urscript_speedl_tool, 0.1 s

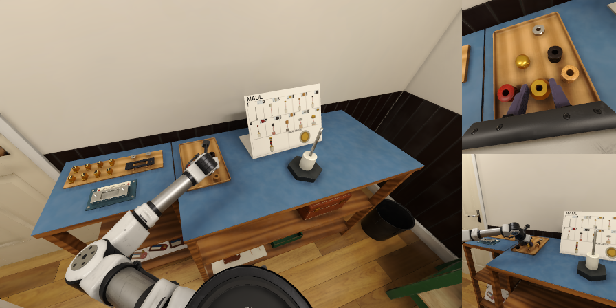R -123 606 551, -17 74 65, 97 0 25, 41. Base. Head 13 44. Camera 633, 0 69 72, 100 0 0

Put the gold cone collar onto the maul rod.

speedl(in_tool([0.010, -0.002, -0.011, 0.00, 0.00, 0.00]), a=5)
rq_move(177)
set_base([0.000, 0.000, 0.00])
set_head([0.00, 0.00])
